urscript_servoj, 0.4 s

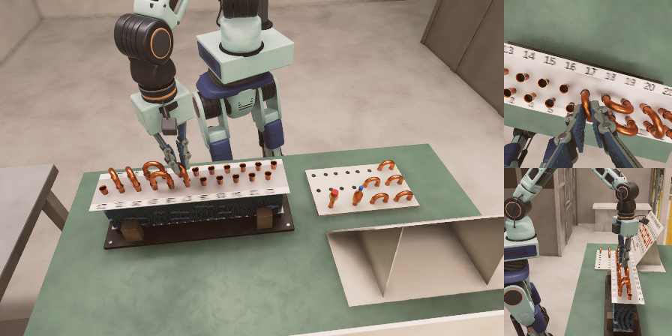R joints 23 35 -27 94 19 55 116, 414 -355 227, 0 1 -100, 13 -99 -1, 12. Torso joints 431. Base. Camera 909 -430 713, -60 32 -73, 48 88 -1
servoj([0.4067, 0.6195, -0.4727, 1.6402, 0.3304, 0.9680, 2.0182])
rq_move(234)
set_torso([0.431])
set_base([0.000, 0.000, 0.0000])

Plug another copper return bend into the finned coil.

rq_move(206)
